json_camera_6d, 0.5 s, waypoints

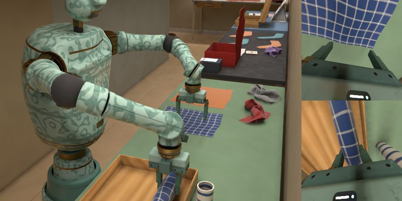R 54 263 1027, 0 93 37, 94 12 -32, 44. L 180 68 1505, 0 93 38, 93 14 -35, 110. Base. Camera 1512, 0 -93 -38
{"right": {"position": [0.054, 0.263, 1.027], "rotation": [0.343, -0.352, 0.871, 0.939, 0.124, -0.320], "gripper": 0.044}, "left": {"position": [0.180, 0.068, 1.505], "rotation": [0.375, -0.352, 0.858, 0.927, 0.140, -0.348], "gripper": 0.110}, "base": [0.000, 0.000, 0.000]}

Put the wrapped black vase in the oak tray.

{"right": {"position": [0.043, 0.276, 1.038], "rotation": [0.344, -0.352, 0.870, 0.939, 0.125, -0.320], "gripper": 0.034}, "left": {"position": [0.179, 0.067, 1.505], "rotation": [0.369, -0.349, 0.861, 0.929, 0.137, -0.343], "gripper": 0.110}, "base": [0.000, 0.000, 0.001]}
